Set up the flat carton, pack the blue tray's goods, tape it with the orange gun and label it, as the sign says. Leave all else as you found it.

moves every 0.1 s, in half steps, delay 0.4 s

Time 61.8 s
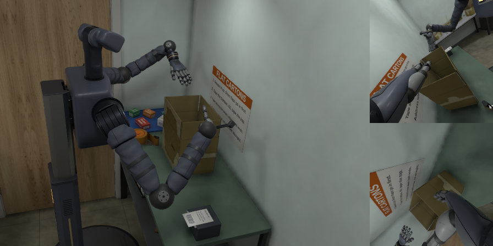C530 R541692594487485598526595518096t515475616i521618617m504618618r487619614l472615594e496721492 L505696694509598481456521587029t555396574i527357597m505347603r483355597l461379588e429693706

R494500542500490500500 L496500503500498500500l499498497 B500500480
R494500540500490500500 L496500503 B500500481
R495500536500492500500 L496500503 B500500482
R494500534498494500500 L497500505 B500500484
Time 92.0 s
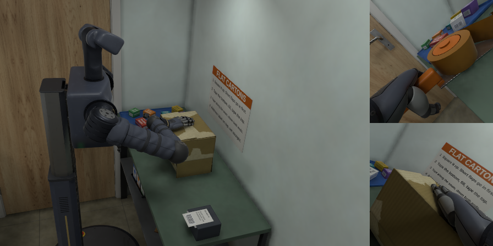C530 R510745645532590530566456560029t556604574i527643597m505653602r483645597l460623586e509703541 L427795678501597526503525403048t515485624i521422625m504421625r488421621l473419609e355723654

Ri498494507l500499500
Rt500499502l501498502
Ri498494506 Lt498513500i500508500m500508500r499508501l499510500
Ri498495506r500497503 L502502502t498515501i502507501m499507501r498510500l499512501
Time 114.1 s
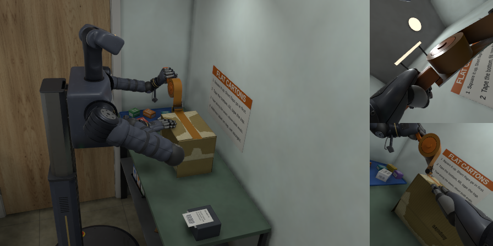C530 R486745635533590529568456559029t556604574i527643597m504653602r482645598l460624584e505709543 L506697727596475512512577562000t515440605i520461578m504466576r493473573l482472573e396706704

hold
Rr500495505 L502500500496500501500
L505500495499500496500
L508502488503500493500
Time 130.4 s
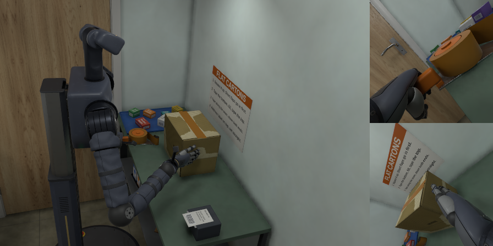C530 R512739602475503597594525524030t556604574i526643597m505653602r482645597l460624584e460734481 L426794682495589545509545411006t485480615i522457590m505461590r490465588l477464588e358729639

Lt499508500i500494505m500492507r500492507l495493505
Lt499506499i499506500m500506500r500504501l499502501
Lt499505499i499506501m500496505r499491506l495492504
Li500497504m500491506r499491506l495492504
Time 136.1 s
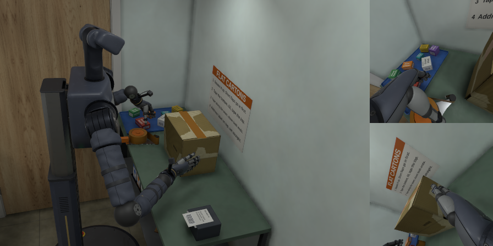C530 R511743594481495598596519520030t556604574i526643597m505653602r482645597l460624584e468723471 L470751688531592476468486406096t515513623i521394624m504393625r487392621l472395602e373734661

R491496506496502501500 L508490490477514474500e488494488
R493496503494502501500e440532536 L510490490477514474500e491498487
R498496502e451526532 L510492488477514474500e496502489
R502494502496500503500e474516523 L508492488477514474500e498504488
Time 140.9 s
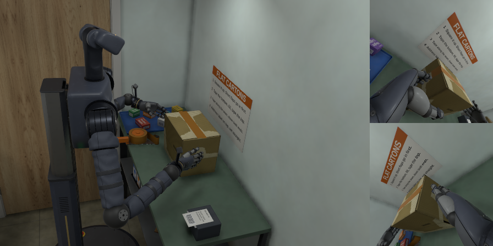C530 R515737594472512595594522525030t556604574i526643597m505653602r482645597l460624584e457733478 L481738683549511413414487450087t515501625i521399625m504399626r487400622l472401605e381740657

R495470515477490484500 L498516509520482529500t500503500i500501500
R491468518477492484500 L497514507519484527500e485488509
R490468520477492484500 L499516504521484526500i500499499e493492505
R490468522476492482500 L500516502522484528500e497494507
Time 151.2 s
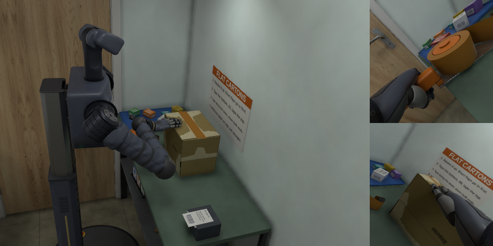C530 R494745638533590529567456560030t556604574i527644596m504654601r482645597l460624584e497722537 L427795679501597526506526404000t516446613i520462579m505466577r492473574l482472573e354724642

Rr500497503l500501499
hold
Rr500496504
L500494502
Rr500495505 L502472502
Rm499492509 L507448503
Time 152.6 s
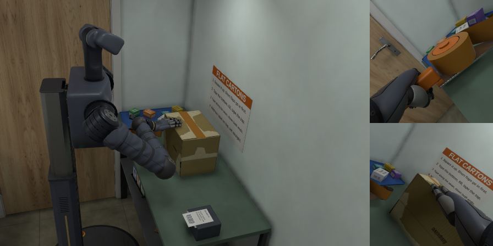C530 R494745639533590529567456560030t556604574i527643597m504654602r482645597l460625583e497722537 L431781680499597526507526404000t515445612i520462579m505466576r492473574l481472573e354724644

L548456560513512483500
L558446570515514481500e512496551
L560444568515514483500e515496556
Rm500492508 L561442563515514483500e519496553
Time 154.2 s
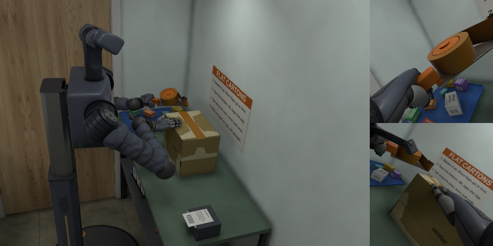C530 R494745638533590530567456560030t556604574i527644597m504653602r482645598l460625583e497722537 L476741715539578549480559422000t515445612i520462579m505466576r492473573l481472573e370722678

L575438469522530496500e545480542
L572442460522530498500e546482536
Ri500496505m499493507 L568446454522528498500e546488528
L565450447522528498500
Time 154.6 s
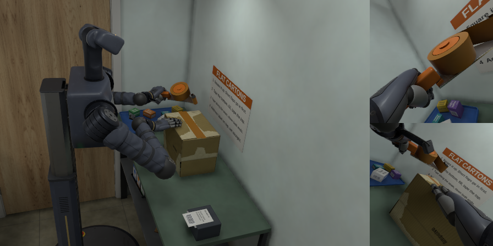C530 R494745639533590529567456560030t556604574i527643597m504653602r482645598l460625583e497722537 L493727714551569552467571438000t515445612i520462579m505466576r492473573l481472573e380720688

L562452443522530498500
Ri500496504m500492508 L559456438522530500500
Ri501497503 L558460434522528500500
L556464430522528498500e552502506
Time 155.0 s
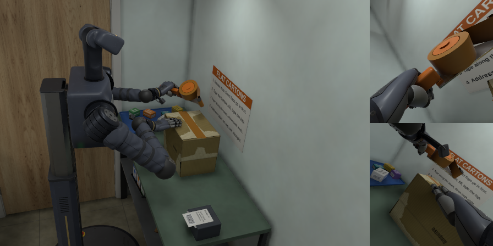C530 R494745638533590529567456560030t556604574i527644597m504654602r482645597l460625583e497722537 L509714705562559552456580460000t515445612i520462579m505466576r492473573l481472573e390716696

Ri500496505 L553466428524526497500e552500506
Ri500495505m499492508 L551468425524526499500e553504500
L548470423524526499500e554506496
Rm499492508 L546474422524526499500
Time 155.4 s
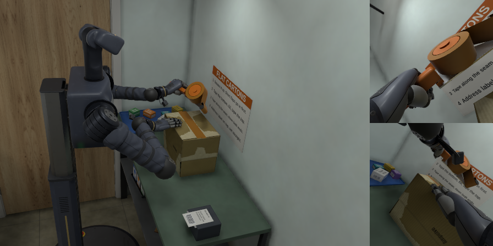C530 R494745638533590529567456560030t556604574i527644596m504654602r482645597l460625583e497722537 L522705691572550548450585486000t515445612i520462579m505466576r492473573l481472573e401716699

L544478422524524499500
L544480420524524499500
L541480419527524501500
Rr500496504 L539482419527522501500
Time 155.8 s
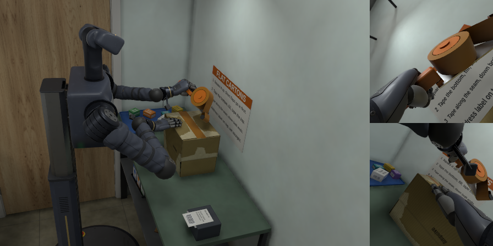C530 R494745639533590529567456560030t556604574i527643597m504653602r482645597l460625583e497722537 L533698675580541544450585513000t515445612i520462578m505466576r492473573l481472573e413716699

L537484419527522501500e560484496
L535488420529522501500
L534490422529520501500
L532490422527520503500
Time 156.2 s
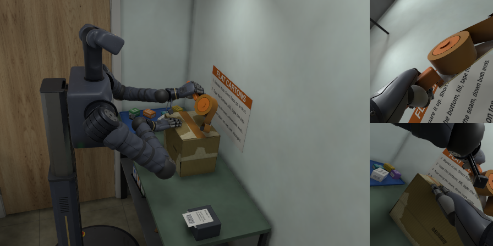C530 R494745639533590529567456560030t556604574i527643597m504653602r482645598l460625583e497722537 L542693658587532538454579540000t515445612i520462578m505466576r492473574l481472573e425716698

Ri500495505m499492509 L530492425527518505500
L529494427529518504500
Ri500495506 L527496428531518504500
Ri499495506 L525496430529516504500
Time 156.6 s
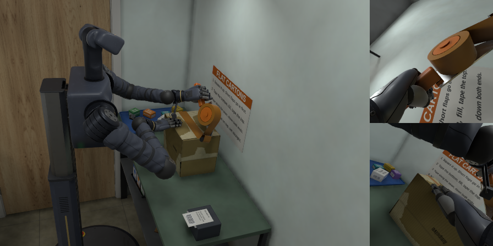C530 R494745639533590529567456560030t556604574i527643597m504653602r482645597l460625583e497722537 L549690641592524532461566564000t515445612i520462578m505466576r492473574l481472573e438713696

Rm499493508 L523496430529516504500e561446488
L524498434532514506500
Rm499494507 L522500437532514506500
Rm499493507 L521502439530514508500
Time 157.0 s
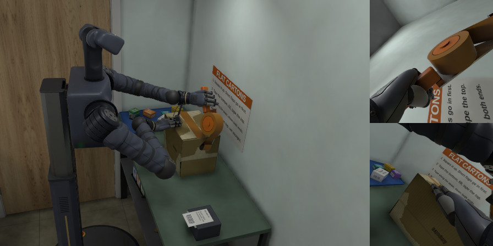C530 R494745638533590529567456560030t556604574i527643597m504654602r482645597l460625583e497722537 L556688625595519526469547582000t515445612i520462578m505466576r492473574l482472573e451706695

Rm499492508 L519500441532512508500
Ri500495506 L518500444532512508500
Rm500493506 L518502446532512508500
Rm500493507 L518502446533510510500
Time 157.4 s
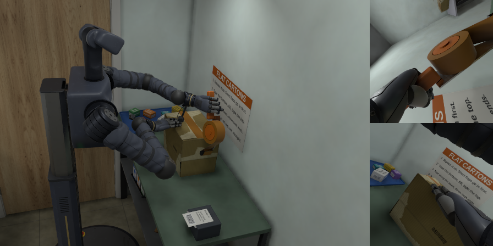C530 R494745638533590529567456560030t556604574i527644597m504654602r482645597l460625583e497722537 L560688611597516520476524594000t515445612i520461578m505466576r492473574l482472573e463694691

Ri500496504m500492507r501495505 L516504448533510510500
Ri500496505m500492508 L514504448533510510500
Ri500496504 L513506453533508512500e534414446
L513504453533508512500
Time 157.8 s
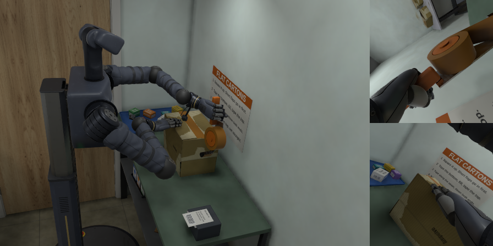C530 R494745638533590529567456560030t556604574i527644597m504654602r482645597l460625583e497722537 L564689598597515516484498599000t515445612i520461578m505466576r492473574l482472573e474680685

Ri500495505 L514506455533506512500
Rm499492508r500495506 L512506457533506512500
Ri500496504 L510508457535506514500
Rr500496505 L510506459535504514500
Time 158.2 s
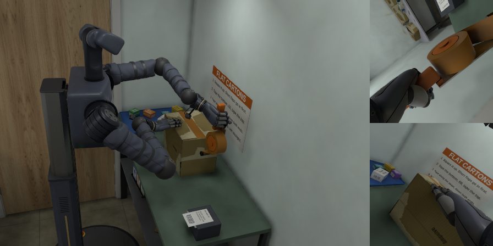C530 R494745638533590530567456560030t556604574i527644597m505653601r483645597l460625583e497722537 L567690587597518515491471595000t516444612i520461578m505466576r492473574l482472573e483664675

Ri500496503r500496504 L510506459533504514500
Ri500496503 L511508461533504514500
Ri500497502 L510514466533504514500e508486425
Ri500498501r500497504 L506532476525502511500e515526450
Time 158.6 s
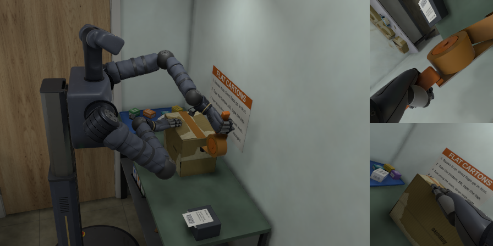C530 R494744639533590530567456560029t556604574i527643598m504652602r482644598l460625583e497722537 L570692577597521516498447585000t516444612i520461578m505466576r492473573l482472573e488649659

Ri500499500m499493508 L504552487518500511500e519558472
Ri500499499r500497503 L505562493516500509500e518570478
Ri500500498r500495505 L505562493516500507500e513570481
Ri500501497 L502562491516500507500e510572478
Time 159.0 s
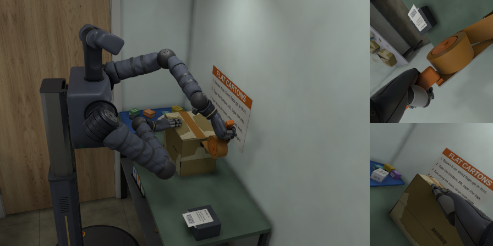C530 R494744638533590530567456560029t556604574i527643598m504652602r482644598l460625583e497722537 L572695569595525519505428569000t516444612i520461578m505466576r492473573l482472573e490642642

Ri500501496r500497503 L502560491516500507500e508570470
Ri500502495e498500500 L504560491516500509500e502570467
Ri501502495m500493508 L505554493514500508500e501562465
Ri500501498 L501534496509500504500e498536480
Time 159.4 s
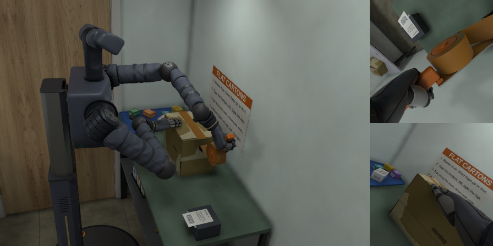C530 R494745638533590530567456560030t556604574i527644597m504653602r482645598l460625583e497722537 L573708567594527522509421561000t516444612i520461578m505466576r492473573l482472573e494655637

Ri500500501m500491510r500495505
Ri500498505r500494506
Ri500499503m499490510r500494506 L498498502501500504500
Ri500498504
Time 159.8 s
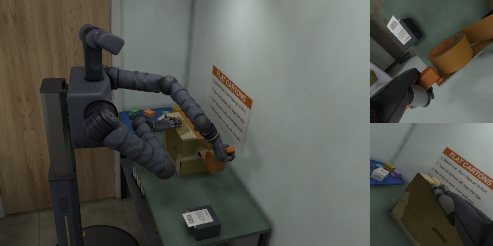C530 R494745638533590529567456560032t556604574i527646592m504655600r482646596l460625583e497722537 L574720565593529525512416552000t516444612i520461578m505466576r492473573l482472573e495670631

hold
Ri499496504r500494507 L498500502503500504500
Ri499496503m500490510 L496498511505500507500
Ri500498502 L493498518510502510500e499502506
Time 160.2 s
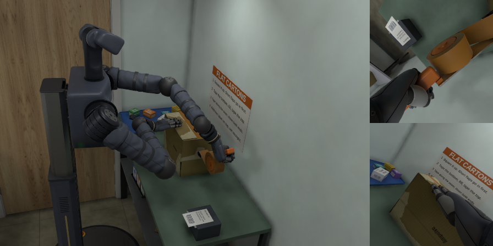C530 R494745638533590529567456560031t556604574i527645595m504655601r482646596l460625583e497722537 L573720565592529525513415552000t516444612i520461578m505466576r492473573l482472573e494672630

L492496522512502510500e500506508
Ri500498502 L492498520512502510500e498510509
L492498520512504510500e498506511
L492498520512502510500e498504509
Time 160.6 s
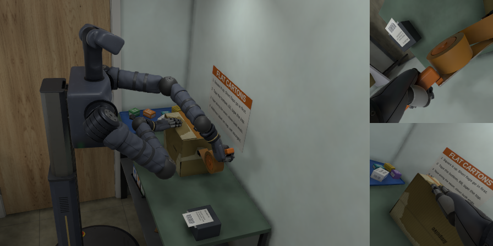C530 R494745638533590529567456560030t556604574i527644596m504654601r482645597l460625583e497722537 L573720566592530526515414550000t516444612i520461578m505466576r492473573l482472573e494671630

Ri499497503 L495494517510500508500t501485491e498504502
Rm499490510r500494507 L499492515t500484490e498502502
Lt499483490
Lt499483489
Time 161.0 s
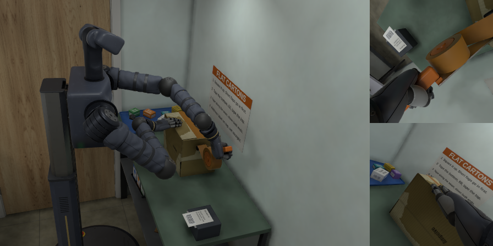C530 R494745638533590529567456560030t556604574i527644595m505654601r483645597l460625583e497722537 L571720570591534525521412543000t516443612i520460579m505466576r493473573l482472572e494673632

Ri499497503r499495505
Ri499497504 Lt499482488
L500498508
Rr499494506 L500486508
Ri499497504m499490510 L500474508507502503500
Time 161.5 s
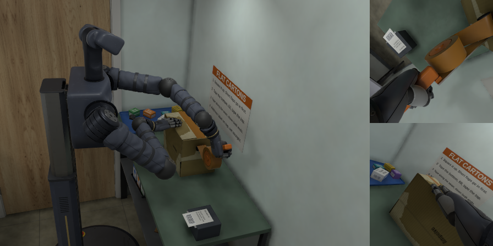C530 R494745638533590529567456560030t556604574i527643596m505654602r483645597l460625583e497722537 L571719571590535526522412542000t515443612i520460579m505466576r493473573l482472572e494674633

Ri499498503 L500470508
Rm499490510 L500470508
L502468508
L500470508
L500482508
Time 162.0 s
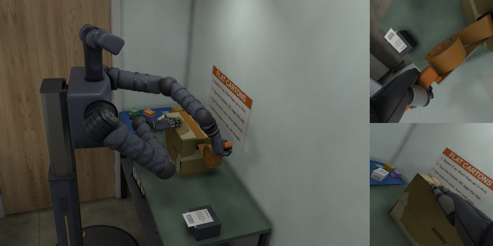C530 R494745638533590529567456560030t556604574i527644596m504653602r482645598l460625583e497722537 L570716571590534526522412541000t515442612i520460579m505466576r493473573l482472572e494673633

hold
Ri500497503
hold
L500496508503502504500
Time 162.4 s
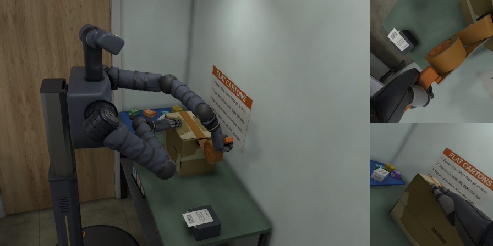C530 R494745638533590529567456560030t556604574i527644596m504653602r482645598l460625583e497722537 L570710571590534526522412542000t515442612i520460579m505466576r493473573l482472572e495670633

L497482515496502501500
L494468524487500496500
R500516500 L493462526483500495500
Rr500495505 L493462526483502495500
Rm499490510 L492462524482502493500
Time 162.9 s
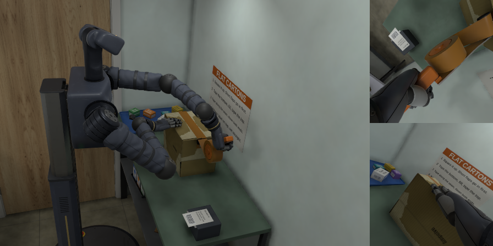C530 R494745638533590529567456560030t556604574i527644596m504653602r482645598l460625583e497722537 L571709571590535525522412543000t515442612i520460579m505466576r493473573l482472572e495669634

L494464524480500494500
L494464522480500494500
L494462520480500494500
L494462520480500494500
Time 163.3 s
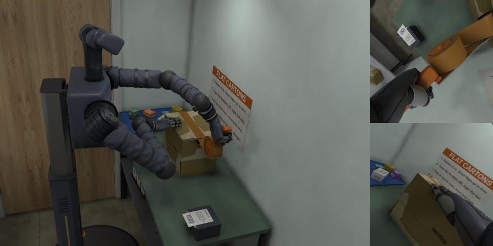C530 R494745638533590529567456560030t556604574i527644597m504653602r482645598l460625583e497722537 L569701575592533520517419556000t515442612i520460579m505466576r493473573l482472572e494669644

Rr500495506 L494466520480500494500
L493472526481502496500
Rm500491510 L490476533481502496500
Rr500495505 L488478535483500495500r500499496
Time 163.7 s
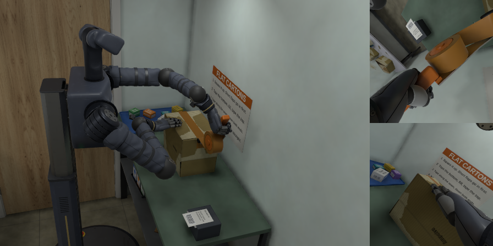C530 R494745639533590529567456560030t556604574i526644597m504653602r482644598l460625583e497722537 L567693579594529515511428568000t515442612i520460579m505466576r493473573l482472572e492670654

Rr500496505 L488480535483500495500
Rm500492509 L490480534483500495500
Ri500497504r501496505 L490478534483500495500
Rm500491510 L488480535483500495500e474510544
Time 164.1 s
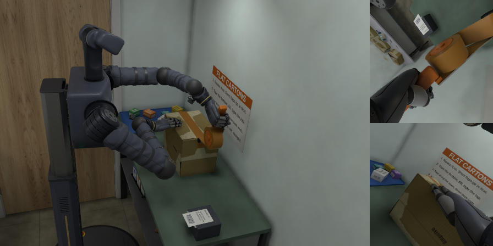C530 R494745639533590529567456560030t556604574i526644597m504654602r482645598l460625583e497722537 L565687585596526511508438578000t515442612i520460579m505466576r493473573l482472572e488672664

L488480535483500495500e472510544
Ri500498502m500490510r500495505 L490480534483500495500e473516538
Rm500491509r500496504 L490480534481498496500e472516536
L490480534481498496500e470516536
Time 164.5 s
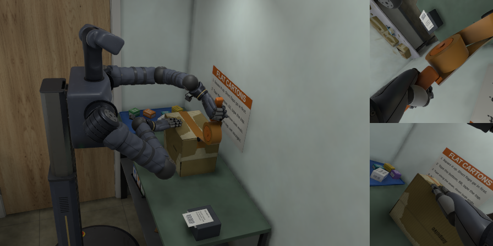C530 R494745638533590529567456560030t556604574i527644596m504654602r482645598l460625583e497722537 L563682592597523507506448585000t515442612i520460579m505466576r493473573l482472572e484676673

Ri500497503m500491508r500497503 L488480533483500495500e470516534
Rm500492508r500496503 L488480533483500495500e468510537
Ri500496504m500491508 L488484535483500495500
Rm500490509r500495504 L489488537482500493500
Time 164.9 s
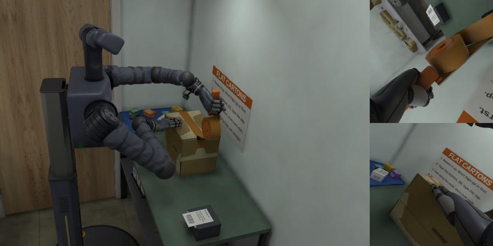C530 R494745639533590529567456560030t556604574i527644596m504654602r482645598l460625583e497722537 L560678599598519505503460592000t515442612i520460579m505466576r493473573l482472572e478679682

Rr500496504 L489494539480500494500
Rm500489510 L487498539481500496500
Rr500497503 L487498539483500495500
L487500539483500495500
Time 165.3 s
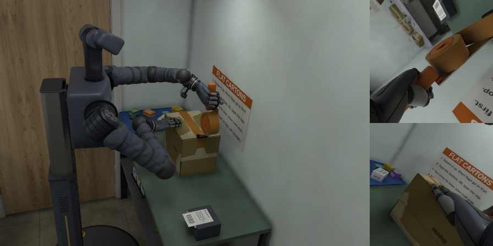C530 R494745639533590529567456560030t556604574i527644596m504654601r482645596l460625583e497722537 L558674606599514503502472596000t515443612i520460579m505466576r493473573l482472572e471682689

L487500539480500494500
Ri500496505r500498503 L487500539480500494500
L487498539481500496500
Rr500498504 L487498539481500496500
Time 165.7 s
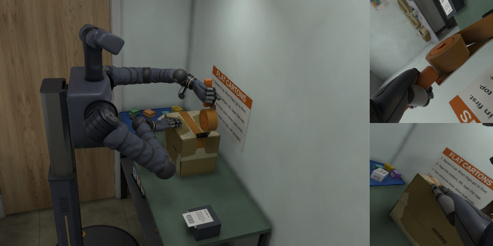C530 R494745639533590529567456560030t556604574i527644596m504653601r482645597l460625583e497722537 L555673614600510501500485599000t515443612i520460579m505466576r493473573l482472572e462686696

Rm499490511r500496505 L488500535483500495500
Rr500495506 L494500522
Rr500496505
Rm500491510r501496505 L502498500498500500500
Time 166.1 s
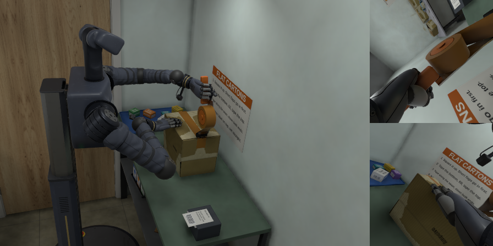C530 R494745639533590530567456560030t556604574i527644597m504653601r482645597l460625583e497722537 L551673622600505500500499600000t515443612i520460579m505466576r493473573l482472572e453690701

Rr501495505
Rr501492508 L502500502496500501500
Ri500496504r500493507
Rm499490510r500497503
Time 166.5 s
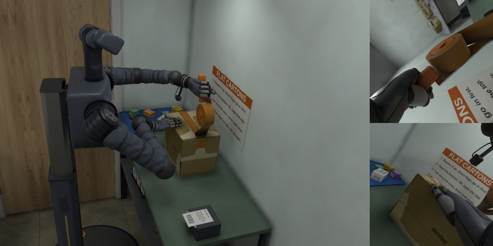C530 R494745639533590530567456560030t556604574i527643597m504653602r482645598l460625583e497722537 L550673626600503500500504600000t515443612i520460579m505466576r493473573l482472573e447691703

Rr500497503
hold
Rm500490509r500496503
L502500502
Rm500492508
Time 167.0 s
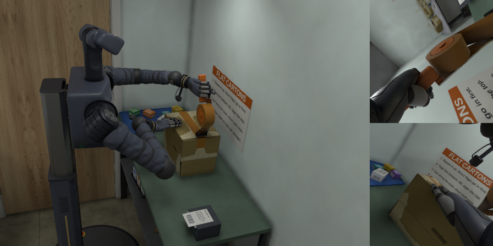C530 R494745639533590530567456559029t556604574i527643597m504653603r482645598l460625583e497722537 L550673626600502499500505600000t515443612i520460579m505466576r493473573l482472573e447692703

Rm500491508r500495505
hold
Rr500496505
Rm499490510 L499504506498500500500
Rr500495505 L496510513
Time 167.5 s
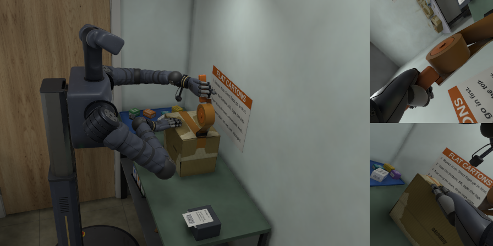C530 R494745639533590530567456560030t556604574i527643597m504653602r482644597l460625583e497722537 L550673626600502499500505600000t515443612i520460579m505466576r493473573l482472573e447692703

Rr500496505 L494514520498498500500
L492514522496500499500
Rr500496505 L490516533496500499500
Rr500496504 L488516543496500501500
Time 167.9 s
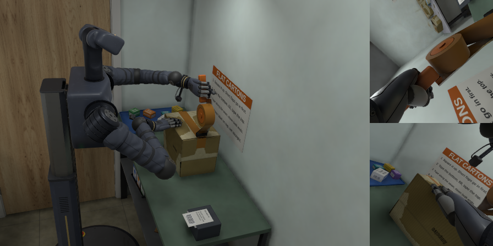C530 R494745639533590530567456560029t556604574i527643597m504653602r482645597l460625583e497722537 L550674627600502500500505600000t515443612i520460579m505466576r493473573l482472573e447692703

Rm500490510 L486514552496500501500
L484514556498500498500
L490512543500498500500
L498512523
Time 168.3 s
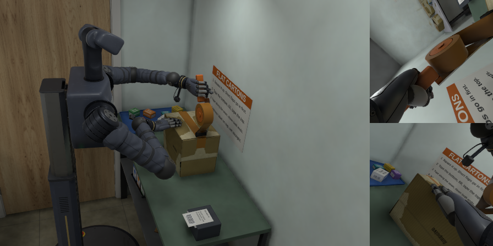C530 R494745638533590529567456560029t556604574i527643597m504653602r482645598l460625583e497722537 L547675632600500500500509600000t515442612i520460579m505466576r493473573l482472572e442692706

L503512506502500502500
Ri500497504
Rr500497504
Rm500490511
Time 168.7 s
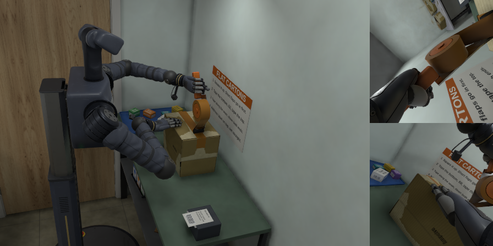C530 R494745639533590529567456560029t556604574i527643597m504653602r482645598l460625583e497722537 L544676642600499500500512599000t515442612i520460579m505466576r493473573l482472572e432684711

Ri500497503 L499512515
Ri500498502m500491510 L488514535
Rm499491509 L481514557500500500500
Ri500496504m499492509 L476516574498500500500
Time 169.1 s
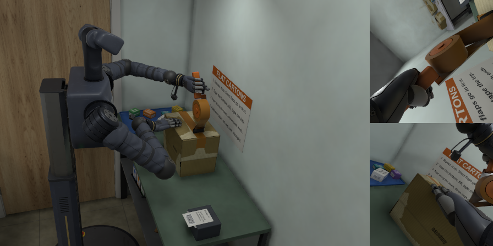C530 R494745638533590529567456560030t556604574i527644597m504653602r482645597l460625583e497722537 L544676642600499500500513599000t515442612i520460579m505466576r493473573l482472572e432683711

Ri500496504 L473518583498500500500
Rr500496504 L474518585498500498500
Rm500490510 L474518587498498498500
Rm500491509r500497503 L474518589498498500500
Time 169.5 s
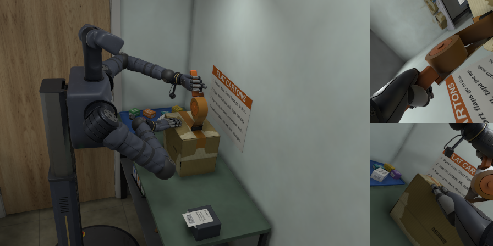C530 R493745638533590529567456560030t556604574i527644596m504654602r482645597l460625583e497722537 L541676650600498500501514599000t515442612i520460579m505466576r493473573l482472572e426675714

L472518587498500500500
L474518587500500500500
Rm500492508 L474518587500500500500
L474518587500498500500
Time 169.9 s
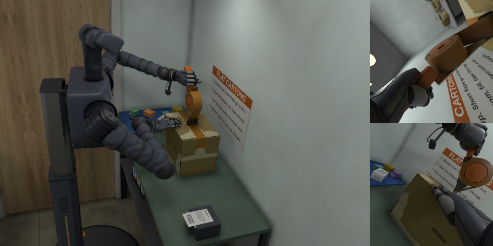C530 R494745638533590529567456560030t556604574i527643597m504654602r482645597l460625583e497722537 L534677667600496500500520598000t515442612i520460579m505466576r493473573l482472572e414669716

L474518587500498500500
Rm499491509 L473518589500500498500
Rm499490509 L474518585495500497500
Ri500496505r500496504 L476520578491498498500
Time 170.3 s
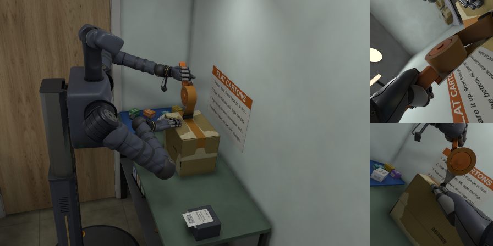C530 R494745638533590529567456560030t556604574i527644596m504654602r482645597l460625583e497722537 L528678685600495500502525597000t515442612i520460579m505466576r493473573l482472572e405668715

L481524569483498495500
Rm500490510 L483524560476498490500
Rm500491509 L486524554471500487500
L486522552469500488500
